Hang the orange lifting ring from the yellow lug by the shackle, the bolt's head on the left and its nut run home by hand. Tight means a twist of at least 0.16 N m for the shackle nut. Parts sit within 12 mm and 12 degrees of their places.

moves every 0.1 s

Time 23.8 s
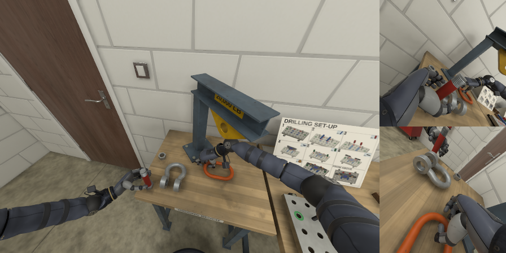C540 R521662354500600499403500523019t517523606i517571607m506543574r490540566l478539560e595598292 L449647328599510503503500400055t515488624i522418626m504419626r488418622l472416609e368586263

R500511500 L520506501
R500510500 L519505501500499500500
R500507499 L512503500
R501503499
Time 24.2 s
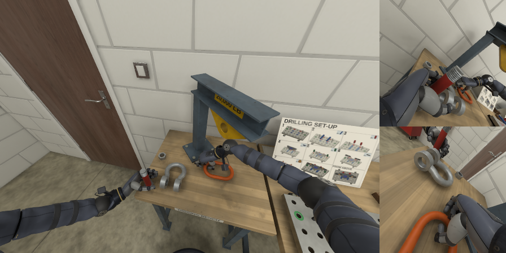C540 R521666354500600500403500523019t517523606i517571607m506543573r490540566l478539560e594600291 L457649328599510504504500400055t515488624i522418626m504419626r488418622l472416609e371591265

L500501500
hold
Rm500500502 Lt500509500i499506500m500507500r500507500l500508500
Lt501516501i500509501m499509502r498510501l499515501
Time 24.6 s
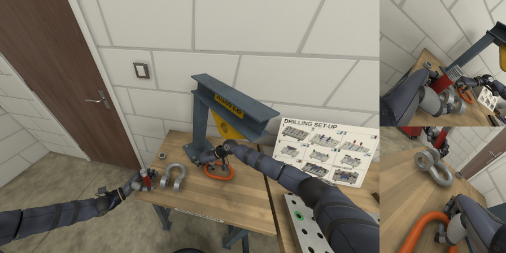C540 R521666354500600500403500523019t517523606i517571607m506543573r490540566l478539560e594600292 L457650328599510504504500400055t515489624i521419626m504420626r488420622l472417609e371591265

Lt502522499i501517498m500516496r499516497l499515501
Rm500500503 Lt502525495i502517497m500516495r500516496l500515499
Lt500525491i501516496m501516494r501515495l501514498
Li499516494m501514492r502514494l502514497
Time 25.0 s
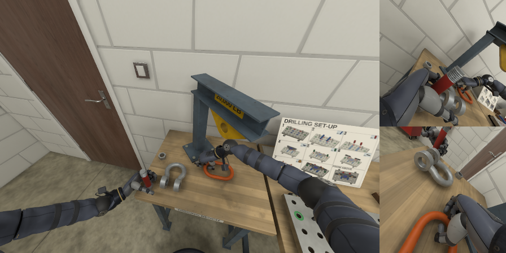C540 R521666354500600500403500523019t517523606i517571607m506543573r490540566l478539560e594600291 L457649328599510504504500400064t517518621i523439623m504439622r487439618l471435609e371591265

Rm500501503 Li498515494m501514492r502514493l502514496
Li498514493m500513491r502513492l504513495
Li498514491m500512490r501512491l505512495
Li498513491m501511490r501512491l506510494
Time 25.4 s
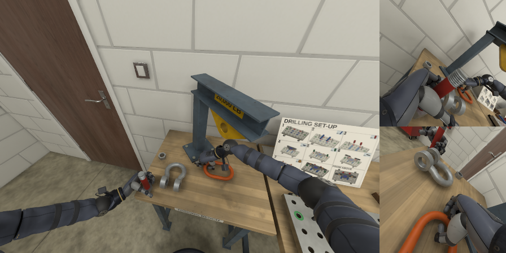C540 R521666354500600500403500523019t517523606i517571607m506543574r490540566l478539560e594600292 L457650328599510504504500400053t516525618i520458615m505456611r489456609l474450604e371591265

Li499510492m501510489r501511490l506510493
Li499506493m500509488r501510489l505510493
Lm500508488r502509489l503510492
Rt501504500i501496500m499500501 Li500502496m500507488r502508488l504509491
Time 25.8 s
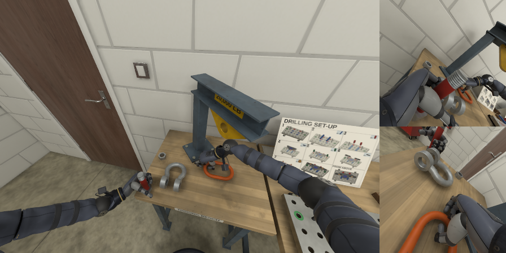C540 R521666354500600500403500523019t517523606i517571607m506544574r490540566l478539560e594600292 L457649328599510504504500400043t516525618i519468605m506468596r490468597l480462596e371591265

Rt501505500m500500501 L503500501i500501496m500506488r501507488l505508491
Ri501495500 L506500501i500501495m499505487r501506488l505507490
Ri500495500m500500501 L508501501t500504497i500501495m499505487r500506488l506506490
Ri500495500m500500501 L509501501t499506496i500501495m499504487r500505488l507505490
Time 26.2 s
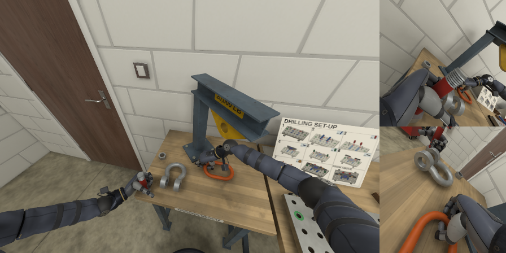C540 R521666354500600500403500523012t517528606i518566607m506544574r490540566l478539560e594600292 L459649329599510504504500400040t517527617i519469599m505473585r492476585l482471586e371592265

Rt500501500i500495500 L508502501t498506495i500501495m500503488r499504487l506504489
Rt500502500i500495500 L508502501t494504497i500501495m500501493r499500493l505504489
Rt500503500i501495500 L507501501t491500499i500501495m500500495r499497497l503503492
Rt500502500i500499500 L507500501t495498501i500500495m500500497r499496500
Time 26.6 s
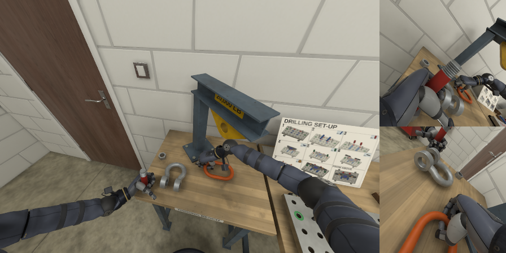C540 R521666354500600500403500523008t517529607i518561608m506543573r490540566l478539560e594600292 L462650329599511504504500400043t511531613i519471593m505476574r492478573l483476576e373594265

Rt500507496i501493496m500500499r500500499l500500499 L506499501
Rt502515492i503486491m500500497r500500497l501500497 L504499501
Rt502521488i504481487 L502499501
Rm500500497r500500497
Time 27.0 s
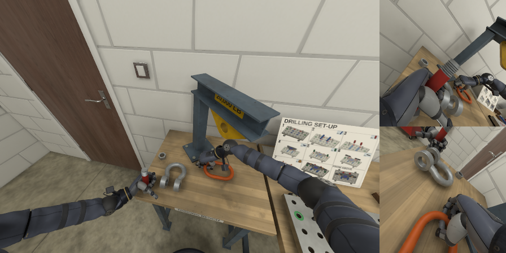C540 R521666354500600500403500523005t518532605i521559607m506544571r490540564l479539557e594600291 L464650329599511504504500400042t510530614i519470590m505476572r492475573l483477574e373594266

Rt502521489i502480488m500500497r500500497l501500498 L501498500t496499500i500500495r500497497l503500497
Ri503481489m500500497l501500498 Lt494499500l502501496
R501501501m500500497r500500497l500500498 L500499501t492498500r499497497
Rm500500497r500500497l500500498 Lt493499499i500499496r499498496
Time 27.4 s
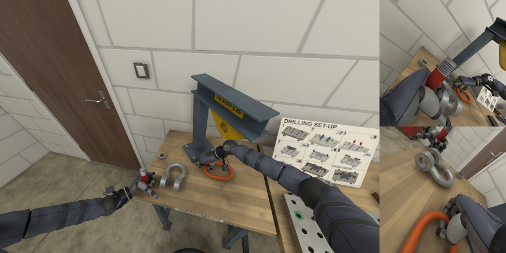C540 R521666354500600500403500523004t518533606i518560607m506544567r490540561l479539555e594600292 L464649329599510504504500400039t505527615i519470585m505476571r492473570l483478571e373594266

L500500501t494500498i500499496r499498496
Rm500500497r500501497l500501498 Lt494499499i500499496r499498496
Lt512501501i500498496m500493503r499497496l501494502
Lt513497504i500498495r499498495
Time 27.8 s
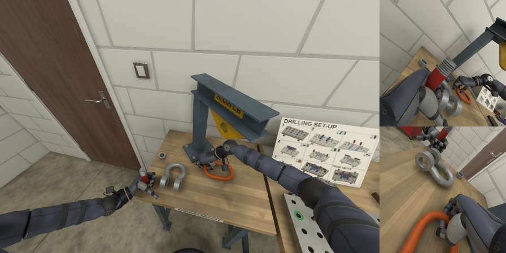C540 R521666354500600500403500523004t518533606i518560607m506544564r490540558l479540553e594600292 L464649329599510504504500400040t500526614i519469580m505475572r491471569l483478570e373594266

Rm500501499r499501499l500501498 Lt513498504
Lt504498502i500498496m500496498l502497498
Lt502503499i500498496
Rr500502499 Lt502506497i500498496m500497497l502498497
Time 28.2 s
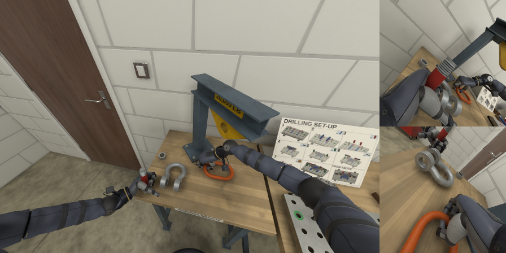C540 R521666354500600500403500523004t518533606i518560607m506545563r490541557l478541551e594600292 L464649329599510504504500400041t512523618i519466574m505468572r491470569l482473570e373594266

Lt498503499i501498496m500497497l501498497
hold
hold
Lt495501499i500497496m501497496l502498496
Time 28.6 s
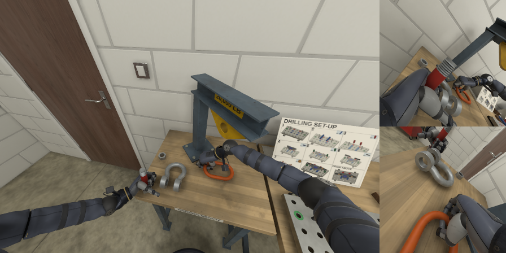C540 R521666354500600500403500523004t518533606i518560607m506545563r490543556l478541551e594600292 L464649329599510504504500400043t511522619i520464570m505465570r491470569l481472569e373594266

Lt493499500
Lt492497500i500497497m501497496
Lt492498499i500497496m501498495
Lt510487505m500498495r500498495l501498496
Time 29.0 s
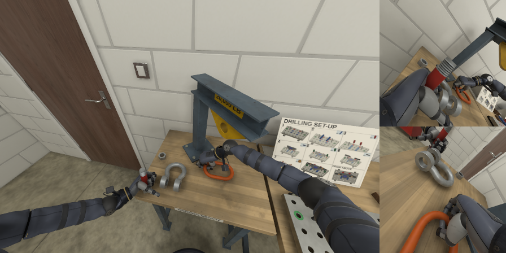C540 R521666354500600500403500523004t518533606i518560607m506545563r490543556l478541551e594600292 L464649329599510504504500400042t503519619i520461568m506463568r491470568l481471568e373594266

Lt519480506i501498496m500498494l502499495
Lt517483505i501498496m499498494
Lt510496501
Lt500506498i501498495m499498493
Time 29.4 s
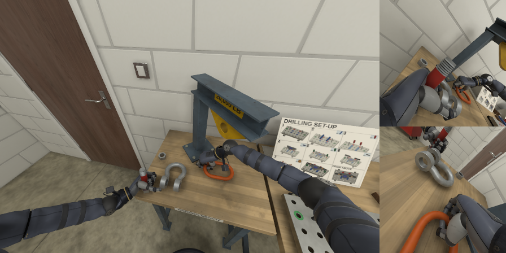C540 R521666354500600500403500523004t518533606i518560607m506545563r490543556l478541551e594600292 L464649329599510504504500400026t520503624i520461567m505463568r491469568l481470568e373594266

Lt494507498r500498495l503499495
Lt487503498i500499494m499499493
hold
Lt506501500i500497497m501497497
